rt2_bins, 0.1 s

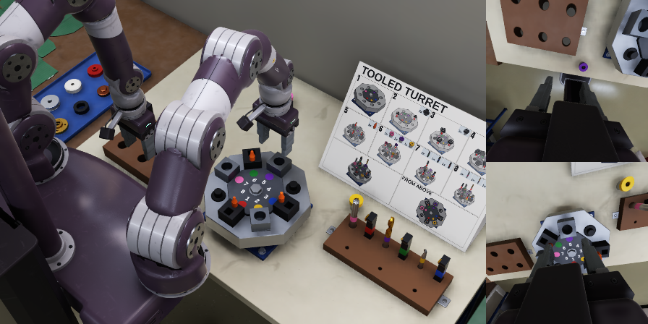R 504 -64 192, 0 0 -100, 1 -100 0, 56. L 293 167 209, 0 1 -100, 0 -100 -1, 55. Base. Camera -291 -690 1362, 47 43 -77, 64 -77 -4

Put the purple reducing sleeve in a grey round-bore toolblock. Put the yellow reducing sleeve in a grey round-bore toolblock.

0 137 108 125 128 128 128 103 125 115 108 128 128 128 106 128 128 128
